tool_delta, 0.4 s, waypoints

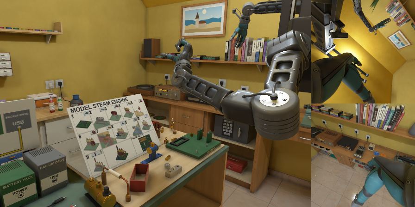R 535 -56 1550, -49 87 -2, 59 34 73, 96, tips 15 -12 123, 21 106 124, 4 106 125, -13 107 122. L 78 -15 983, -57 -39 72, -77 57 -30, 72, tips 15 12 123, 16 -106 124, 6 -44 74, -10 -40 66. Base. Camera 503, 0 24 97, 100 -1 0

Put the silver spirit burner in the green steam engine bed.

R500500500 L500598480449503456499t500500500i500500500m500500501r500499500 B500500500
